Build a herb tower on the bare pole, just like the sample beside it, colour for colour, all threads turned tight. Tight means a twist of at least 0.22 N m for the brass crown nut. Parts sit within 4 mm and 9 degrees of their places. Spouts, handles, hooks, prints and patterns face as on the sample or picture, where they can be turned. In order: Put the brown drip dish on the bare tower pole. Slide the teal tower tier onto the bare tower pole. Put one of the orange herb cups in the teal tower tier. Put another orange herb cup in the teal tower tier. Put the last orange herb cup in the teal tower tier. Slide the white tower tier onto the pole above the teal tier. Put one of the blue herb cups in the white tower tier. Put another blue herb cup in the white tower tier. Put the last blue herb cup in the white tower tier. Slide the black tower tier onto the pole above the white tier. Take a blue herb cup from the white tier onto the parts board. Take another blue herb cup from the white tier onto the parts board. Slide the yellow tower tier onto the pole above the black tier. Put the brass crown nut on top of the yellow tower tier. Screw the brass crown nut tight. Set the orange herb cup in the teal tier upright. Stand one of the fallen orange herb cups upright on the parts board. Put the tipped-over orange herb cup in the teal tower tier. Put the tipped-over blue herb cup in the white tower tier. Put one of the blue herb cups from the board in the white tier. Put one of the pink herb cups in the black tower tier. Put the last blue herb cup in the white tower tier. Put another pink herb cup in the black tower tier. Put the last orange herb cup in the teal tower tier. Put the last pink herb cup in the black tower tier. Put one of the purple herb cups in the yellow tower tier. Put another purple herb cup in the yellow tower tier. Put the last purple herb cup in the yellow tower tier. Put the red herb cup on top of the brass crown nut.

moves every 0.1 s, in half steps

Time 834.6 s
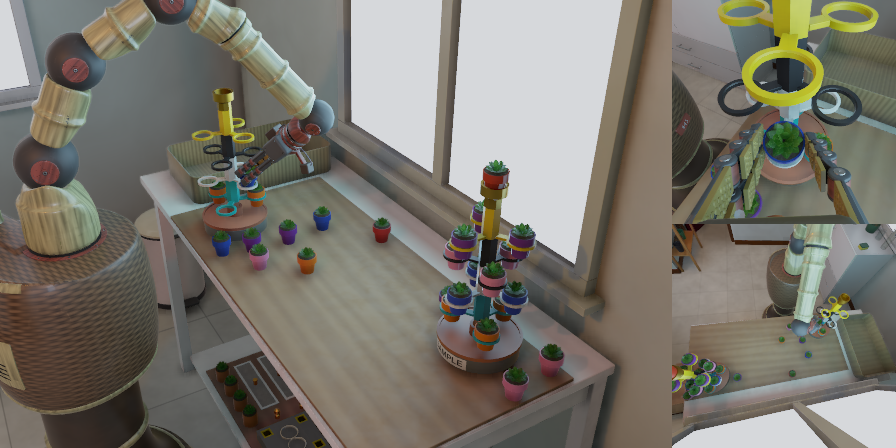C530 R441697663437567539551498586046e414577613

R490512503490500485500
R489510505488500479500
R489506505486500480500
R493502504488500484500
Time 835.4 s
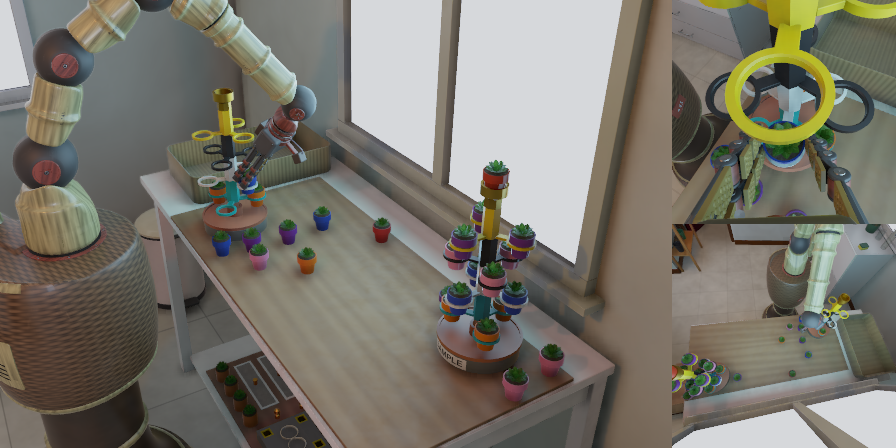C530 R440700665449580531551499586046e405571615

R497498499
R496500497500500500513
hold
hold
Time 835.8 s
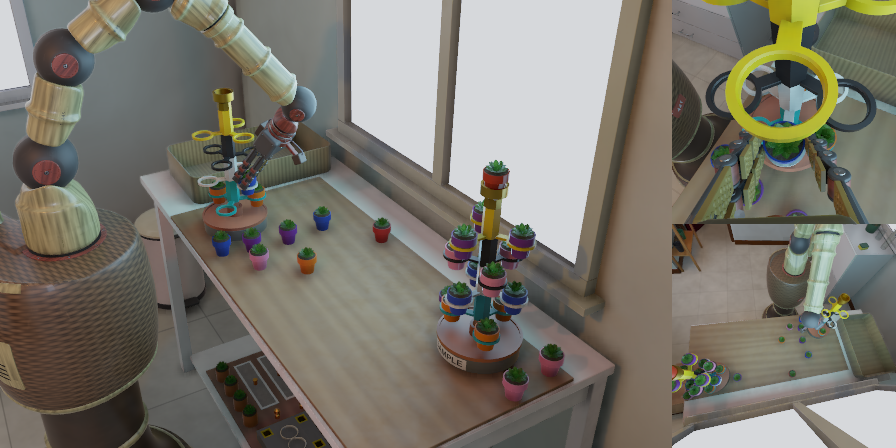C530 R440701664449580531551499586046e406571615

hold
hold
hold
hold
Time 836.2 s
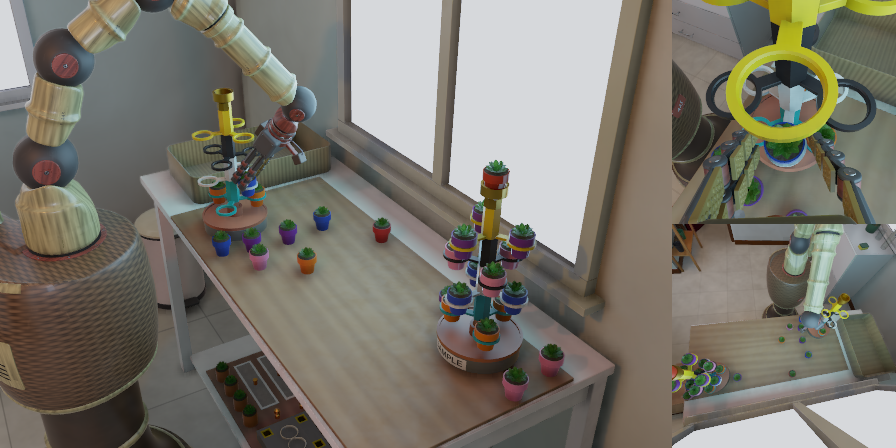C530 R440701664449580531551499586060e406571615

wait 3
R505488496499502498500
R516480488498504496500
R533466477496510493500
R547458473491516487500
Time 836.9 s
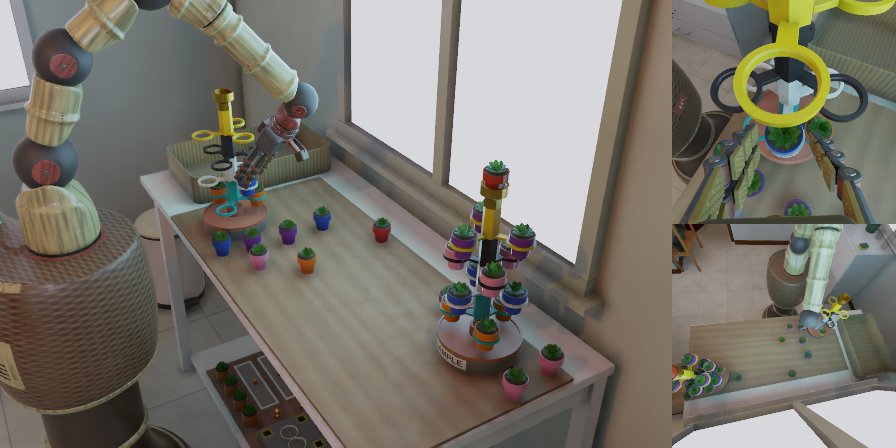C530 R443698662452582532554499584060e405570613

R554462474483528479500
R550474480476538474507
R544490490472542471500
R537500498468544471500
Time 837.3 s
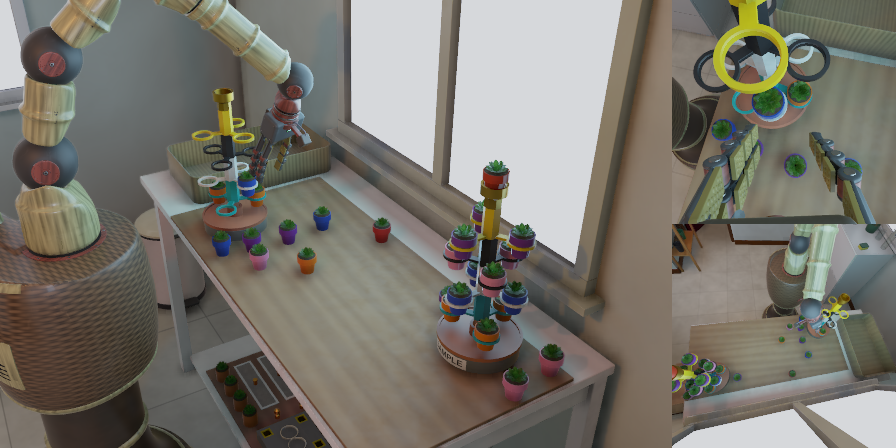C530 R453692658470591529570500572060e396563609

R534508501464544473500
R535510503463544476500
R537514507463544478500
R538522510462546481500
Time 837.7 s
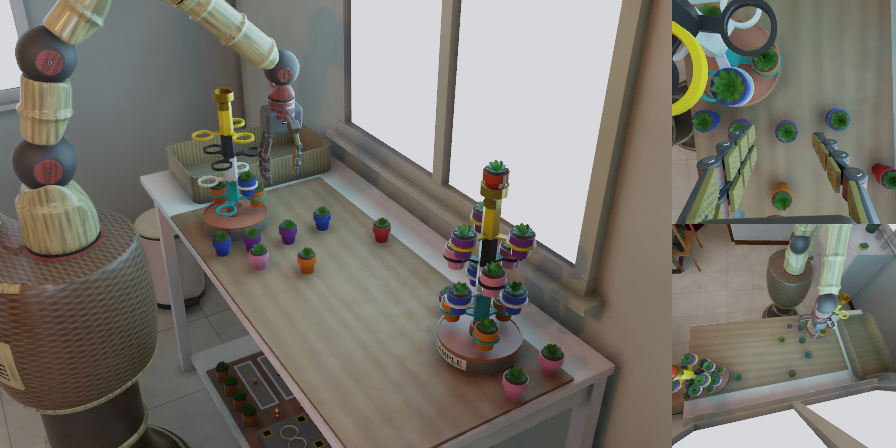C530 R462695658495600509590500544067e392562614

R542528517459546485500
R545536523459544489500
R545540532458544492500
R544544539459544493500
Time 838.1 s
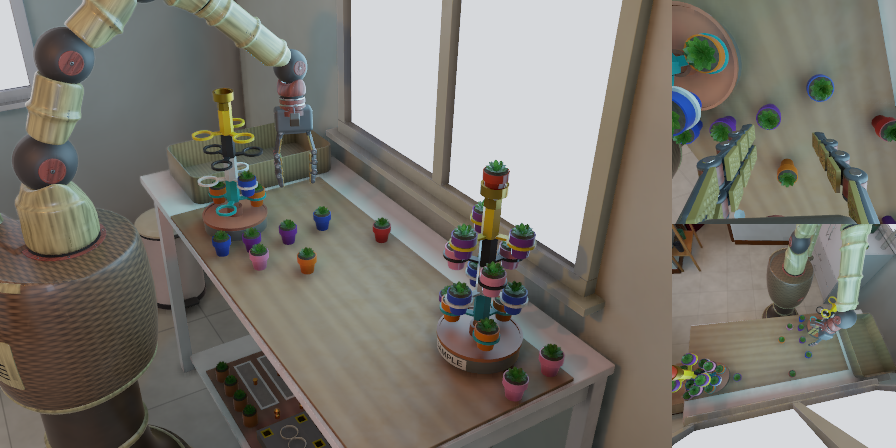C530 R471702663502598481599501513067e401571628

R543546546459542498500
R541550547462540501500
R542556544468534502500
R541556533476526501500
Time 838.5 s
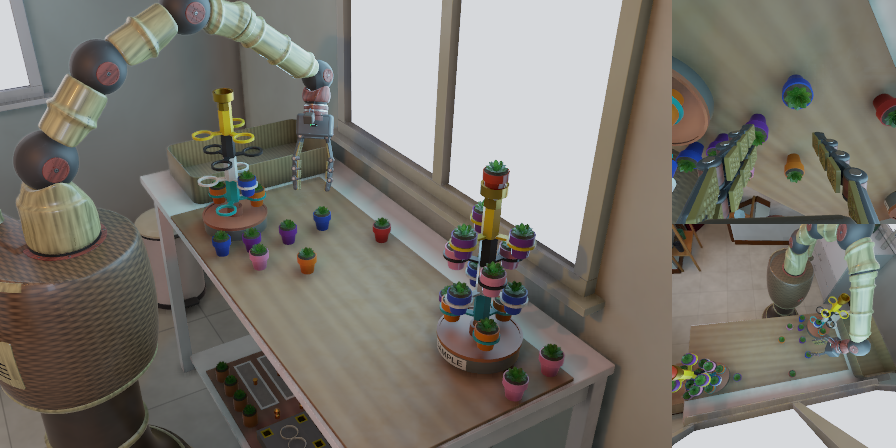C530 R481712673493590456599501485067e416594646

R530546521485516501500
R518530509
R505514502
hold
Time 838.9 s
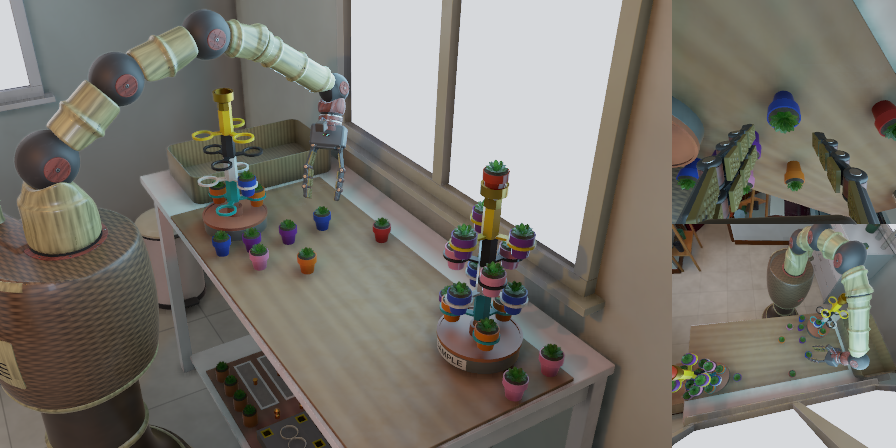C530 R486719676489586451597500477067e422607652

hold
hold
hold
hold
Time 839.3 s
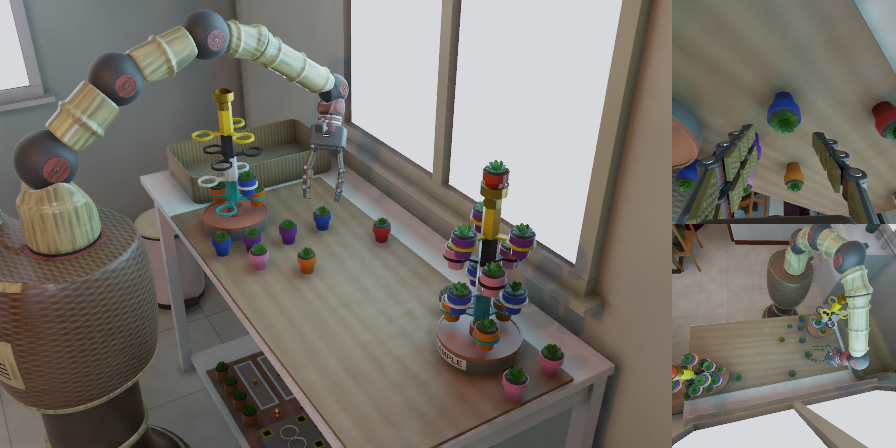C530 R486720676489587451598500478067e422607652

R498506496
R497518495
R496538493
R497548495500500500493
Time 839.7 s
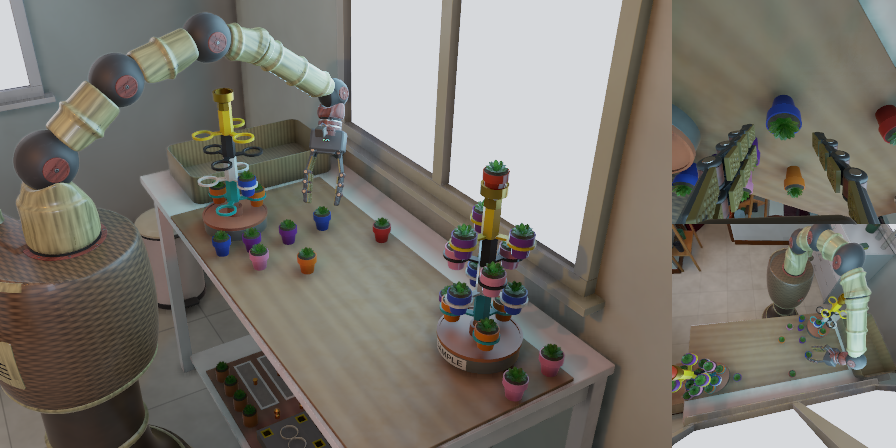C530 R486724675489587451597500478067e423609652

R497544495
R497528495
R496510497
hold
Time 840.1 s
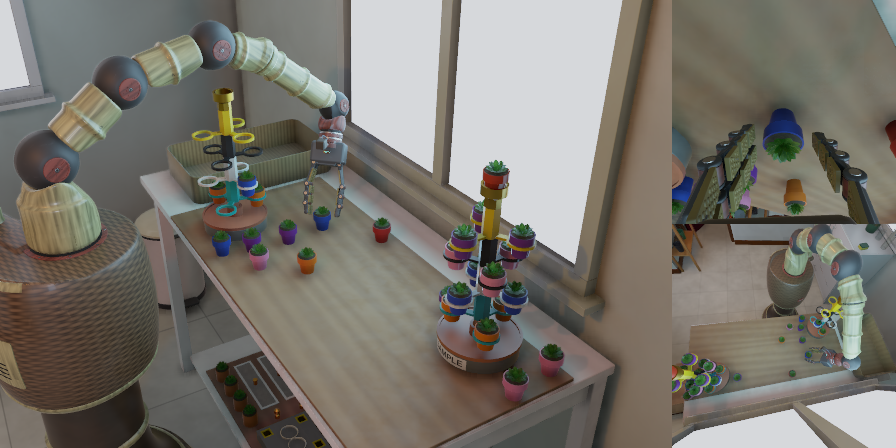C530 R486731674489586451597500478064e424613653

hold
R497496499500500500485
hold
hold
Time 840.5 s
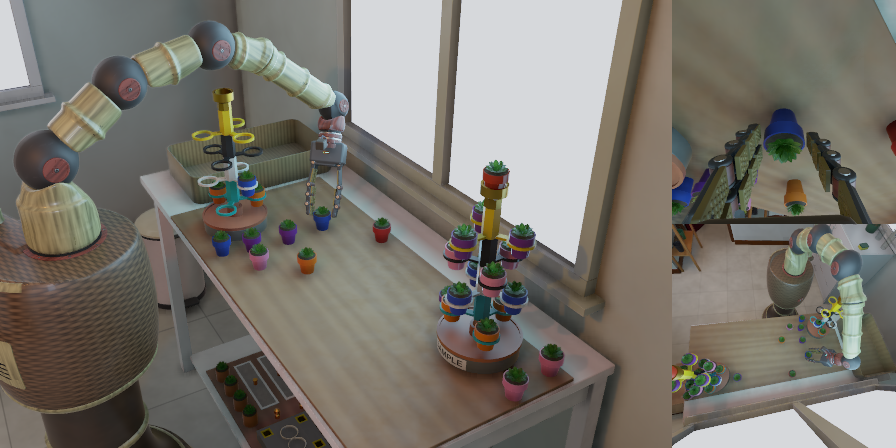C530 R486731674489587451597500478053e424614653

hold
hold
hold
R497484499500500500497
R497466499
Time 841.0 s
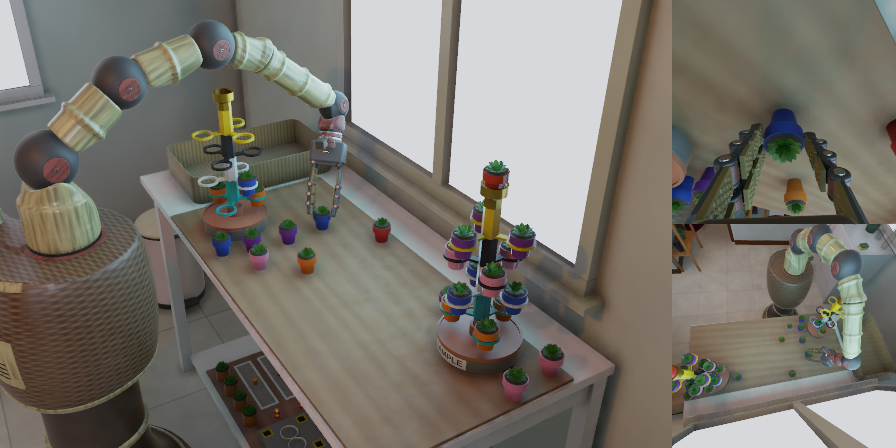C530 R485731674489586451597500478047e424613653

R497436504
R494410505
R490388512498502501500
R483384515
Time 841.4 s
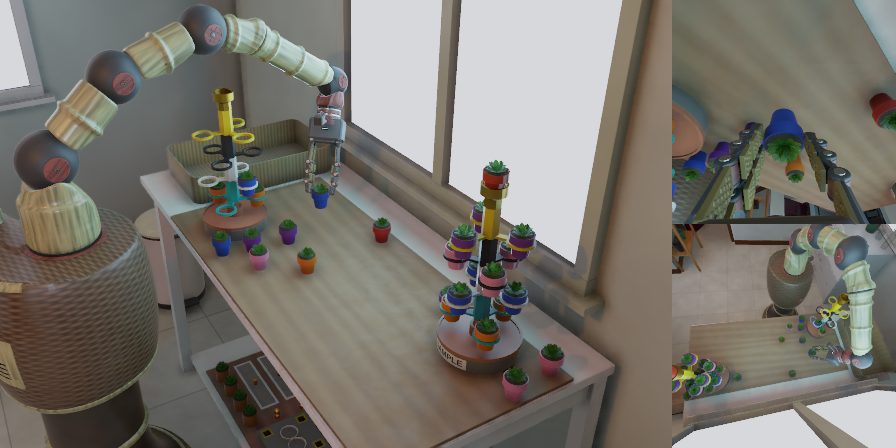C530 R484712676488586451597500477046e421604651

R472404525496502500500
R460432531494502501500
R442460546494504501500
R428472562492504502500
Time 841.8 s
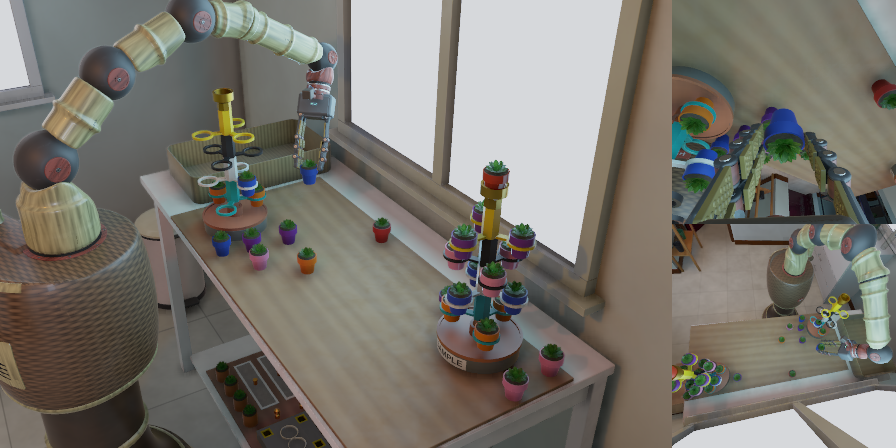C530 R477700682488585449597500476046e415598653

R415470575492504502500
R410464584490506503500
R406460584490506503500
R406462577490506503500
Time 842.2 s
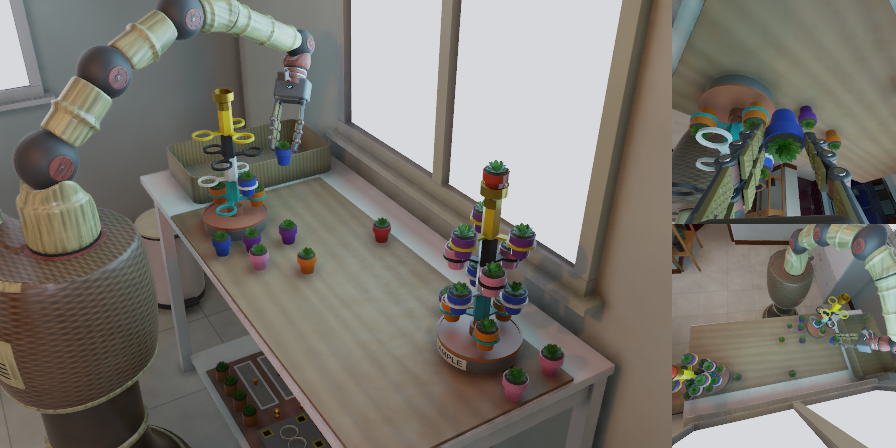C530 R460694698485581444596499473046e407599662

R410468553490508503500
R416478524489508505500
R420490495487508506500
R422498482489508505500
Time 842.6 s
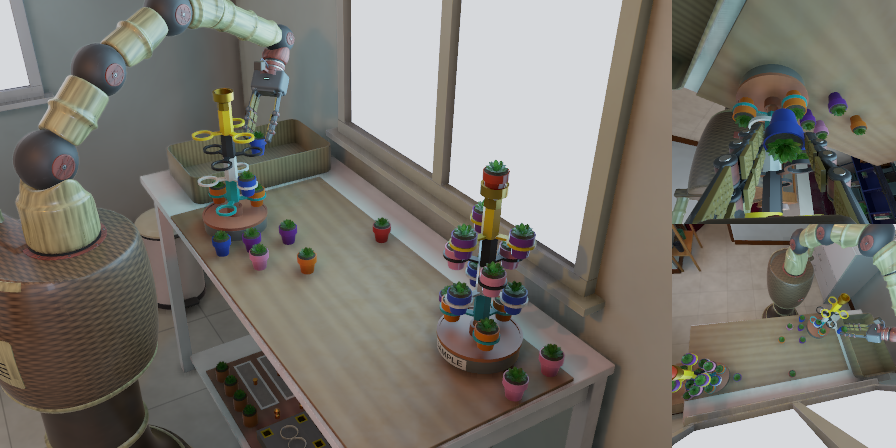C530 R440690705480575437595499468046e399598667

R439502485
R460504495496504502500
R481502498
hold
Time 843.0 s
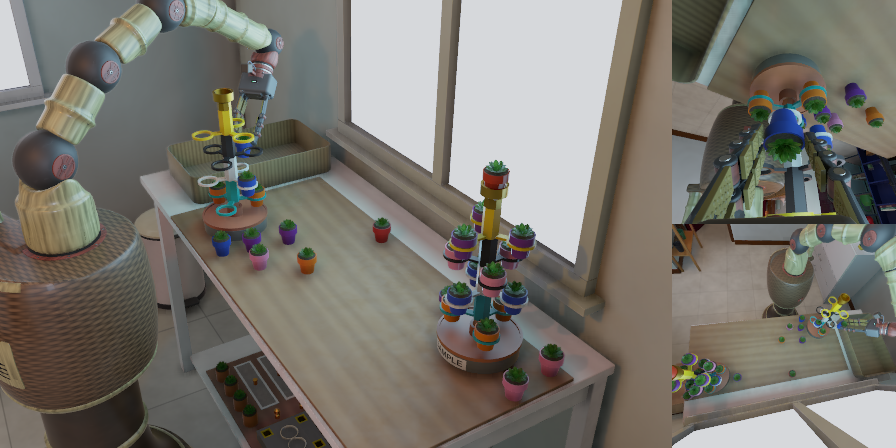C530 R432691704478574436594498466046e396596668

hold
hold
hold
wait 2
R502496495
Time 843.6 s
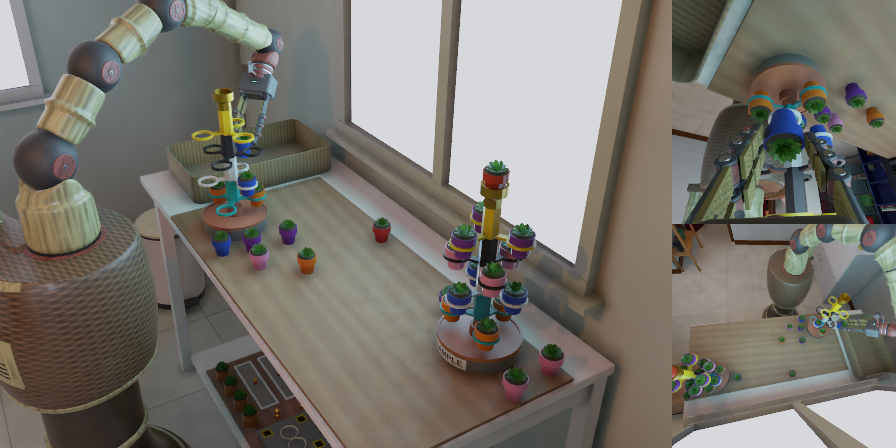C530 R433691704478574436594499466046e396596668

hold
hold
hold
R495504485
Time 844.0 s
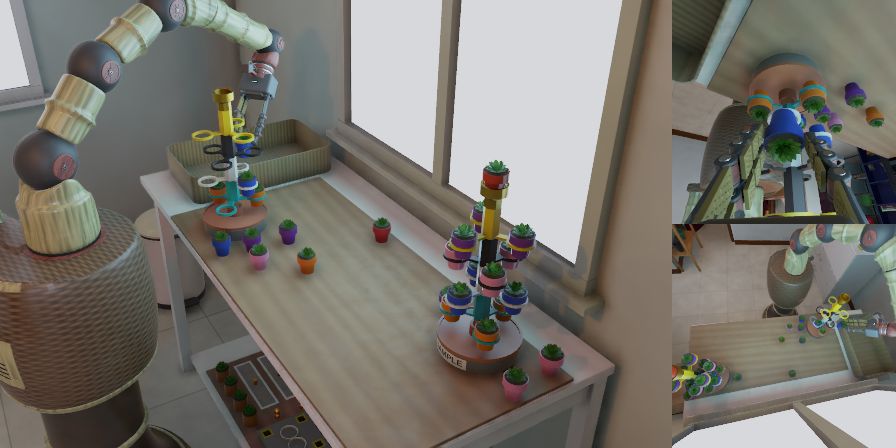C530 R433691704478574436594499466046e396595668

R490510471500498500500
R490508461
R491502464
R493504472
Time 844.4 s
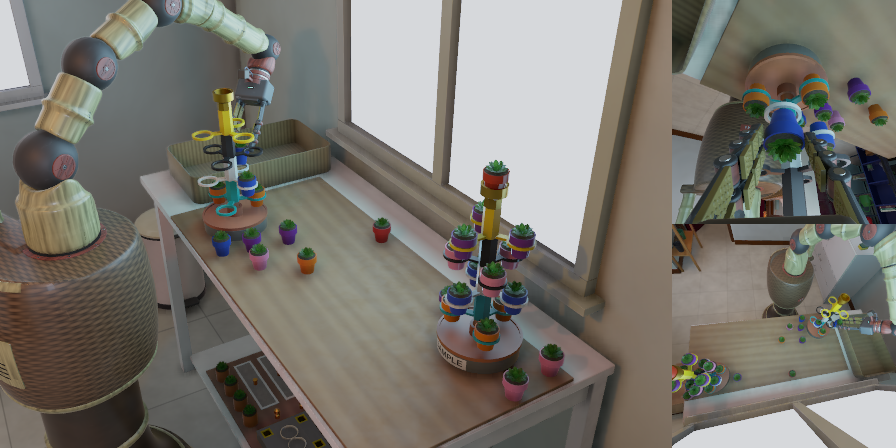C530 R431693697479574436594498467046e395592665

R497506484
R497512490
R498516492
R497518490506500499500
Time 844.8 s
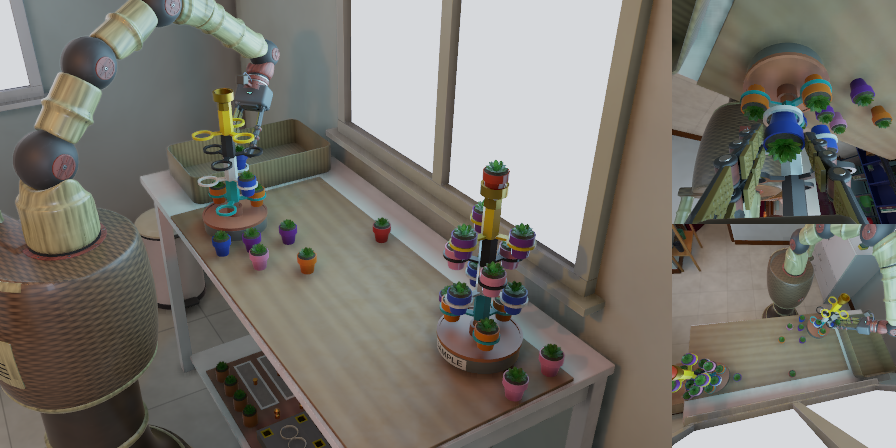C530 R430696696479574436594499467046e395592664

R498514487510500497500
R497510486517500494500
R498510487523500493500
R497508490523500493500
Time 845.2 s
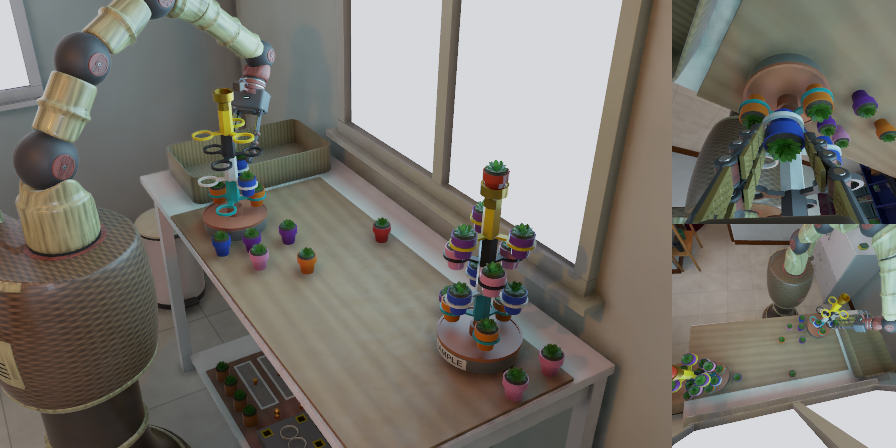C530 R430699694481582446594499466046e393586659

R498508492520500495513
R498504496513500496500
R501500497506500499500
R501496497
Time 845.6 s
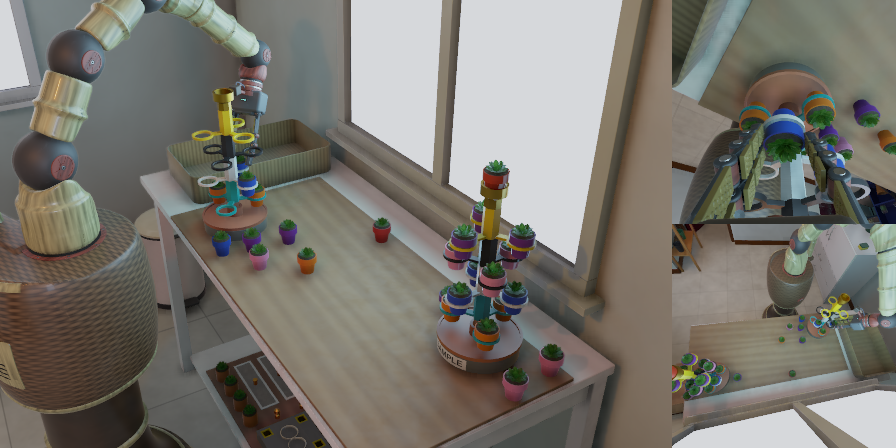C530 R429701693483586452594500466047e391582655

hold
hold
hold
hold
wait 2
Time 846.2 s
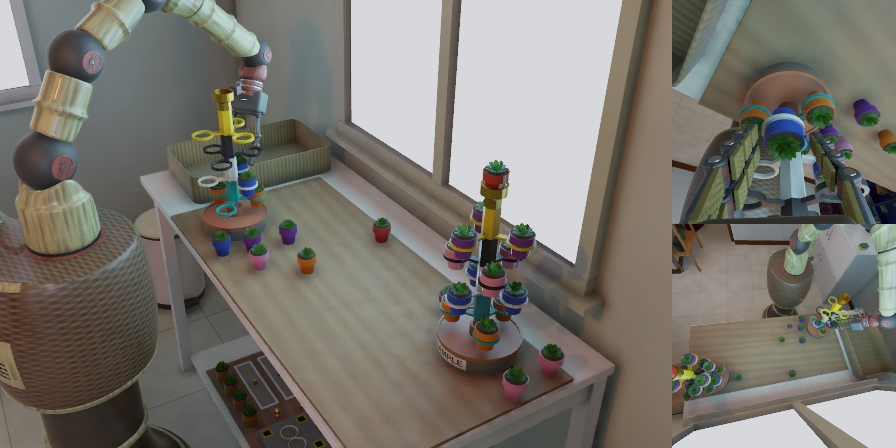C530 R429701693483586452594500466060e391582655

R504488505
R510476511500502500500
R529458519502508499500
R552446519502516499500
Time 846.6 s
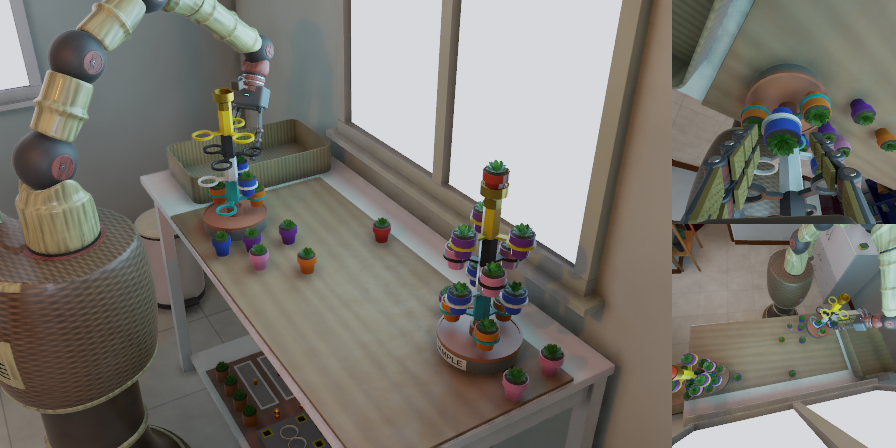C530 R432697696482586453593500464060e392582655

R581442511502528499500
R598448496500536500507
R600454468500542500500
R590460442502544499500
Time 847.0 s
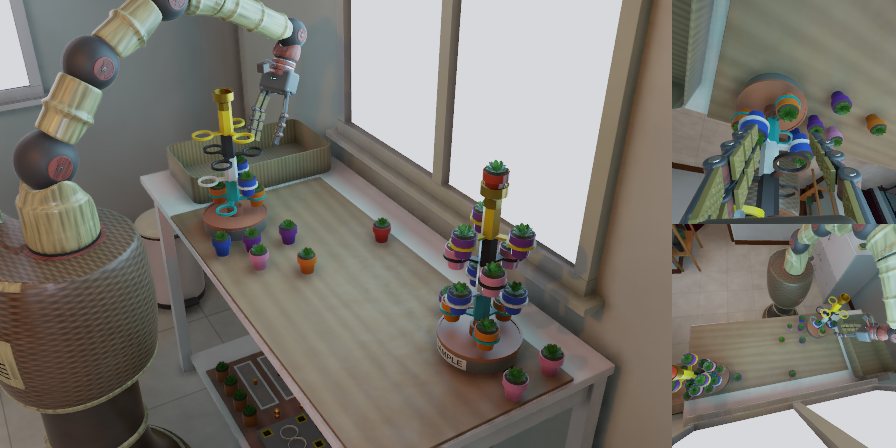C530 R450686696472587458583500444060e403586653

R570466416502544499500
R554474402502544499500
R532494393499546498500
R512514394499548498500
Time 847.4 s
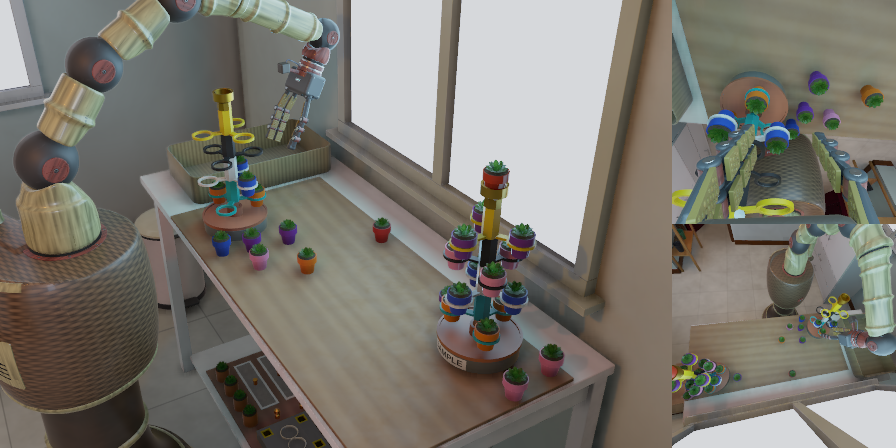C530 R462682677461587470561500421067e411583639

R492530397499548498500
R478540401501548497500
R466548408501548497500
R460554410499546498500
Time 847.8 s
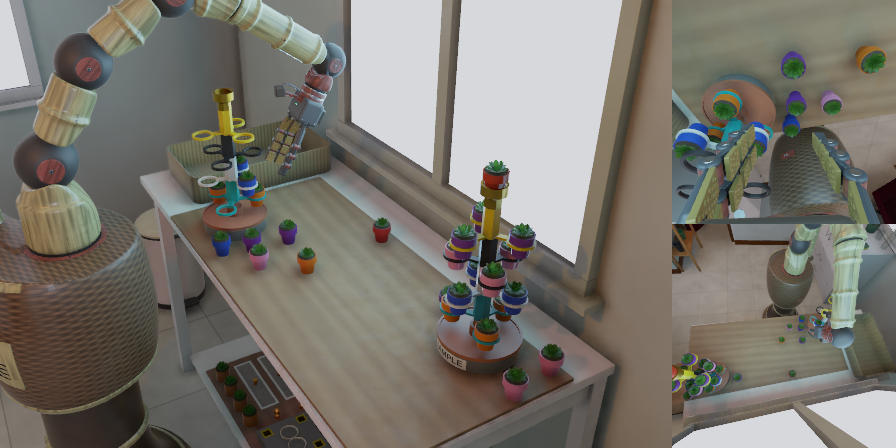C530 R459690657454588486530501405067e411576624

R459560411499544498500
R460564410499542498500
R465570410499540498500
R470574412499536498500
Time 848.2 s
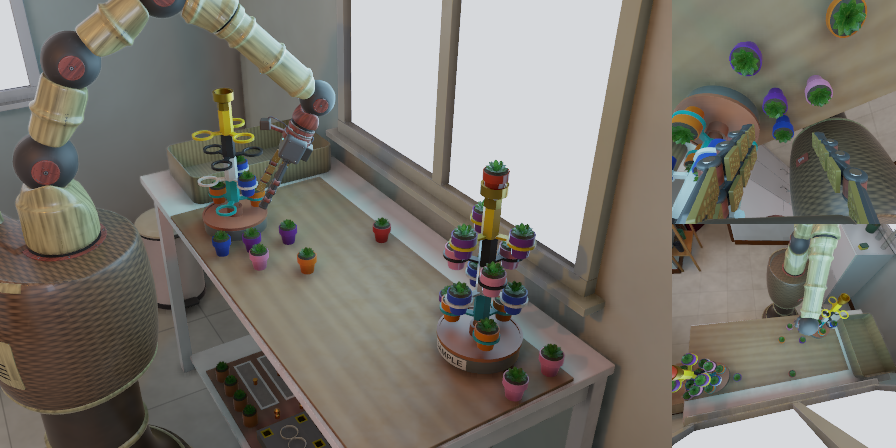C530 R452704639452588500500500400067e410574613

R483572424499530498500
R491562436499520498500
R497546457499512498500
R498528474
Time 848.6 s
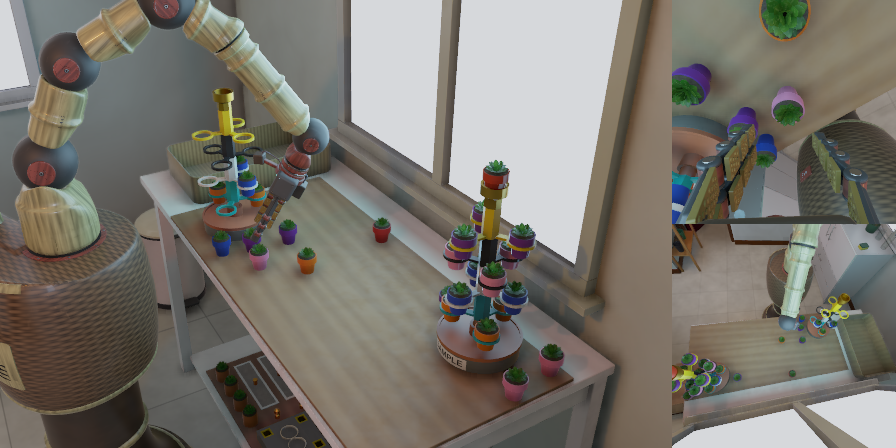C530 R450718625453588508483501401067e415578605

R499512489
hold
hold
hold
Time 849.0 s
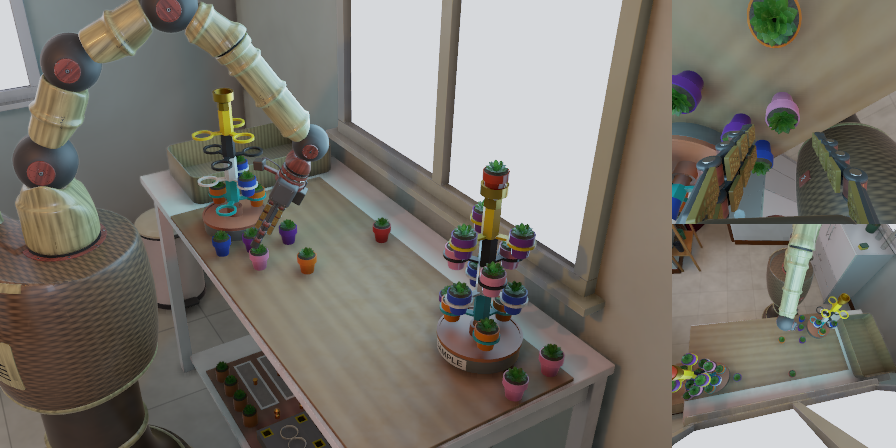C530 R450720624454588508483500401067e416579604

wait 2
R496496502
hold
R496496502
hold
